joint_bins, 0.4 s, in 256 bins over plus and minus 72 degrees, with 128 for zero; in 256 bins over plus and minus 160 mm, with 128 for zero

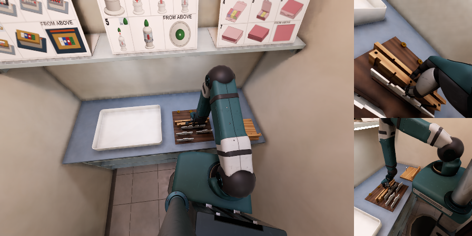R joints -17 62 118 -28 1, 470 144 63, -15 -3 -99, 95 27 -16, 12, tips 15 28 124, 15 66 126, 6 43 75. Torso joints 870. Base. Camera 4 185 964, 47 9 -88, 18 -98 0

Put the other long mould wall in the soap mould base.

128 129 127 128 128 28 128 130 129 128 126 128 128 128 128 128 128 128 128
